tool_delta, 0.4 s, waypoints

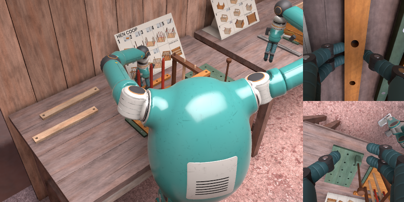R 545 854 1303, -1 100 0, -48 0 -88, 41, tips 0 -30 145, 12 28 147, -12 29 146. L -57 1161 1455, 0 100 1, 64 1 -77, 25, tips 0 22 145, 12 -20 147, -12 -20 147. Base. Camera 1179, -1 65 76, 100 1 0

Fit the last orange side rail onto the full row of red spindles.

R500500500500500500501t500500500i500501500m500501500 L501500478500500500484t500477489i500519493m500519493 B500500500
